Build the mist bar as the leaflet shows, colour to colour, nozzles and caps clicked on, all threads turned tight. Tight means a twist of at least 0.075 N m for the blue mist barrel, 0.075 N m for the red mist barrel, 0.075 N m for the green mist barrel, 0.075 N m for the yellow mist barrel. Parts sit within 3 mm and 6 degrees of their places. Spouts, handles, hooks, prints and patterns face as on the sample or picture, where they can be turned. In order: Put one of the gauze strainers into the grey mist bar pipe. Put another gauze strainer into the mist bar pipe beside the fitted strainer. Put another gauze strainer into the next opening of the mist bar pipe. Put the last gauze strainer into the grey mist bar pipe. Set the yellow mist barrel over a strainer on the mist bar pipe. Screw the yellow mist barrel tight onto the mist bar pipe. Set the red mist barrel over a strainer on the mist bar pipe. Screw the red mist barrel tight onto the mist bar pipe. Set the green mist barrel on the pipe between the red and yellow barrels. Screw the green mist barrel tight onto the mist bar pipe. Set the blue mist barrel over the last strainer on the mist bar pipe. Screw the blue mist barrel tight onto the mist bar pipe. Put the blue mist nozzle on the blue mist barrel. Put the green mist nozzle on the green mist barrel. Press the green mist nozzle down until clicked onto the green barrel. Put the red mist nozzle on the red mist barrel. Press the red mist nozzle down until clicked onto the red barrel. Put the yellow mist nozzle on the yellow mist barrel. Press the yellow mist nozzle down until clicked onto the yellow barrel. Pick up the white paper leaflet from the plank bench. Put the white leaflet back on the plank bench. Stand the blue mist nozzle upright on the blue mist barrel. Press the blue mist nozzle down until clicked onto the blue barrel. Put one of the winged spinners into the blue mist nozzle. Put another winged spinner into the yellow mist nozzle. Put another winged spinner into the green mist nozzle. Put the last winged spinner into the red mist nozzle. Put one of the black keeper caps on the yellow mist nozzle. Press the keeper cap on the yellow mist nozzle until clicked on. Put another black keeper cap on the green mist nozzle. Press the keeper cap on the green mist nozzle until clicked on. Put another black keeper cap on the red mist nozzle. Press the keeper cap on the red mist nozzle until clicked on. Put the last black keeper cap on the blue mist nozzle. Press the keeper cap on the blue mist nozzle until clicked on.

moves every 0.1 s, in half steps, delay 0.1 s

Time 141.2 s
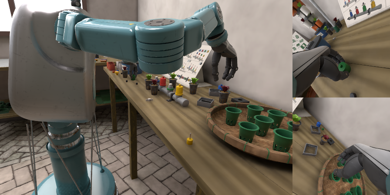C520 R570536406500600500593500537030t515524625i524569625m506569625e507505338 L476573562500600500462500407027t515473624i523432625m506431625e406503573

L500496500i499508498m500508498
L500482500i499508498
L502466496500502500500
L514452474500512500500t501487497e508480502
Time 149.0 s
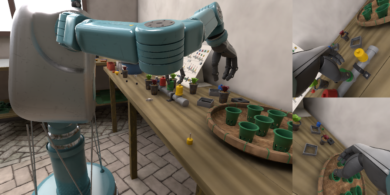C520 R570536406500600500593500537030t515524625i524569625m506569625e508506338 L535557468502600500402502482042t518483625i523425625m507426625e474497528

L532502539500484500500t497499500e498496501
L551502513t498497500
L548500479t500496500
L528500451t503495500
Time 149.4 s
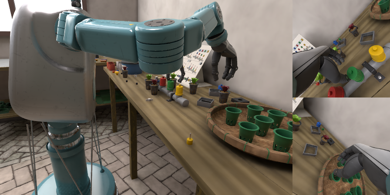C520 R570536406500600500593500537030t515524625i524569625m506569625e508505339 L542557475501600501404502473043t511484624i523425625m507426625e475497526

L494502442t506498500
L462502451t506504501
L447504484t502507501
L449504521t499508501e488490536
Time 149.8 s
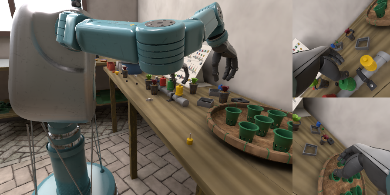C520 R570536406500600500593500536030t515524625i524569625m506569625e507505338 L540557465502600500404502473036t518477624i523425625m507426625e476498522

L474504545t498506500
L504502554t497502500
L532502539t497499500
L552500514t498496500
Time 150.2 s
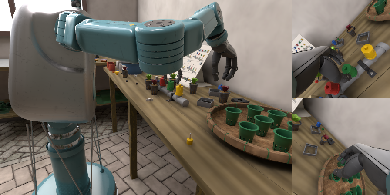C520 R570536406500600500593500537030t515524625i524569625m506569625e508506338 L536558474502600500404502473046t516486625i523425625m507426625e473497529

L548500479t499495500
L528500451t503495500
L494502442t505498500e515498460
L462504451t506504500e508494479
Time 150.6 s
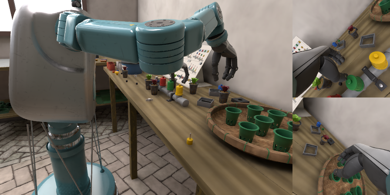C520 R570536406500600500593500537030t515524625i524569625m506569625e508506339 L545558472501600500404502473036t511477624i523425625m507426625e476499523

L447504484t502508501
L449504521t499509501
L474502545
L504500554t496503500
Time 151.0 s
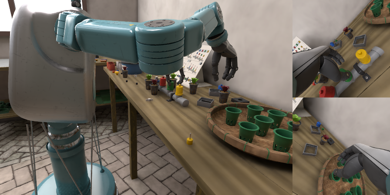C520 R570536406500600500593500537030t515524625i524569625m506569625e508506338 L536558467502600500404502473041t519482625i523425625m507426625e476498524

L531500537
L548500512t497496499
L540500481t500494500
L524500459t504491500e519498455
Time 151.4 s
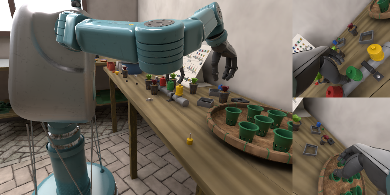C520 R570536406500600500593500537030t515524625i524569625m506569625e508506339 L541559475501600501404501473047t509488624i523425625m507426625e475499526

L509500459t509492500
Lt515493501
Lt516500502
Lt516506502
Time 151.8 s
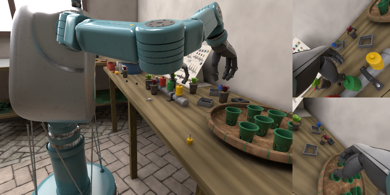C520 R570536406500600500593500537030t515524625i524569625m506569625e508506338 L544558471502600501403502474031t508472622i523425625m507426625e476498522

Lt510507502i500501500m500501500
L503504501t501505501i501500500
L515504512t496500501i500502500m499502500
L517500523t496495499i500504500m499504499
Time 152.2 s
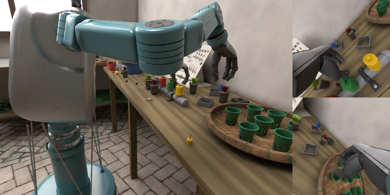C520 R570536406500600500593500536030t515524625i524569625m506569625e508506338 L545558470501600500404501474033t519474623i524426625m507426625e477498522

L509496530t497504500i500502500m500501500
L484496534t499506501
L457502532
L441504516
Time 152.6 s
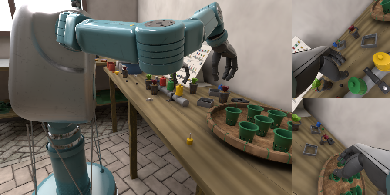C520 R570536406500600500593500537030t515524625i524569625m506569625e508506338 L544558476502600500404502473033t515477624i524428625m507428625e474498529

L439504489e490490521
L454502461
L476502444
L493502455
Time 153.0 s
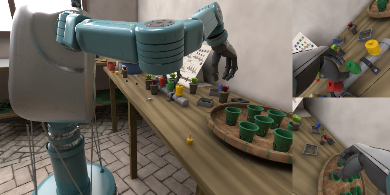C520 R570536406500600500593500537030t515524625i524569625m506569625e508506338 L533559472502600500404502474035t515478624i524428625m507428625e474497528

hold
hold
hold
L500500500500502500500t500498500i500501500m500501500
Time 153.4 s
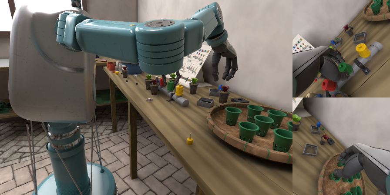C520 R570536406500600500593500537030t515524625i524569625m506569625e508506338 L532559468502600500404502473035t515478624i524428625m507428625e475498526

L500500500500504500500t500494500i500504500m500504500
L500500500500506500500
L500500500500510500500t500495500i500504500m500504500
L500500500500520500500t500496499i500502500m500501500
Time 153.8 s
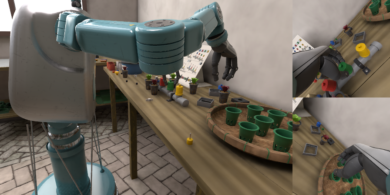C520 R570536406500600500593500537030t515524625i524569625m506569625e508506338 L532559468502600500403502477028t515474625i524430625m507431625e474498528

L500500500501530502500t501485496i499507499m500506498
L500500500501538502500t502476492i498512497m499511496
L500500500500540500500t502475491i498513496m499512495e487494525
L500500500499526498500t500476492i498513496m500512496
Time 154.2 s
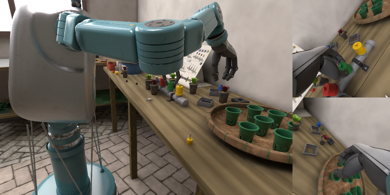C520 R570536406500600500593500537030t515524625i524569625m506569625e508506338 L532559469501600501400501500024t518471624i524432625m506433625e472497533

L501500497500510500500t498477492m500510496
Lm501509497
Lt496478493i499512497
Lt497484495i499509498m501507498
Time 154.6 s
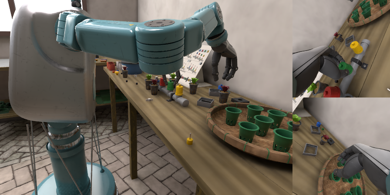C520 R570536406500600500593500537030t515524625i524569625m506569625e508506338 L532559469501600501400501507024t519472624i523431625m506433625e471497533

L499498498t499494498i500503499m500502499
Lt500501500i500499500m499500500
L500496496t500501500i500499500m500499500
L501494497t500502500i500499500m500498500
L499482498t500502500i500498500m500498500
L500468500t499507500i500494500m500495500
